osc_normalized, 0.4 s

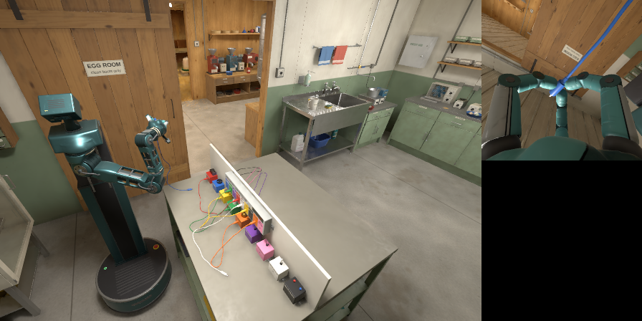R 23 369 1415, -99 10 -5, -10 -99 -1, 14, tips 0 -17 136, 12 7 136, -12 7 136. Base. Camera 1259 188 1943, -71 44 -56, 51 86 3

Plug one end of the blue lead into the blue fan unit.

[0.001, -0.001, -0.002, 0.000, 0.000, 0.000, 1.00, 0.000, -0.005, 0.007, 0.012, 0.006, 0.011, -0.006, 0.001, 0.002, 0.000, 0.000, 0.000]
